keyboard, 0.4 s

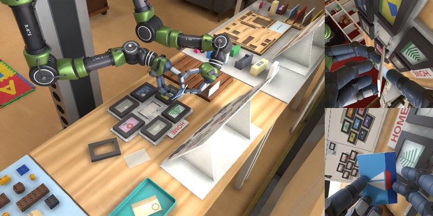R 84 724 831, 61 67 -42, -71 70 10, 41, tips 0 -25 146, 12 39 147, -12 27 148. L 120 730 855, -84 37 -40, 53 72 -46, 19, tips 0 19 145, 12 -17 147, -12 -17 146. Base. Camera 839, 2 71 71, 100 -4 0

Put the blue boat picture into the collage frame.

R> x15 L> d17 r7 w8
